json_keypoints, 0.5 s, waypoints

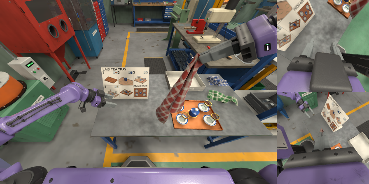R 398 -209 1389, 35 63 -69, 92 -38 13, 2. L 447 161 1072, 27 -63 -73, -90 -43 4, 57. Base. Head 0 50. Camera 127 0 1541, 64 0 -77, 0 -100 0
{"right": {"points": [355.7, -284.6, 1472.1, 388.2, -204.7, 1388.0, 408.2, -212.9, 1390.7]}, "left": {"points": [415.0, 236.3, 1159.4, 412.6, 144.2, 1073.4, 482.2, 177.8, 1070.3]}, "base": [0.0, 0.0, 0.000], "head": [0.002, 0.872]}

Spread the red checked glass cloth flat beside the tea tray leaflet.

{"right": {"points": [402.2, -213.5, 1460.7, 428.4, -128.2, 1379.7, 448.9, -134.7, 1382.4]}, "left": {"points": [408.2, 236.0, 1110.7, 406.9, 121.2, 1058.6, 479.9, 146.5, 1058.4]}}
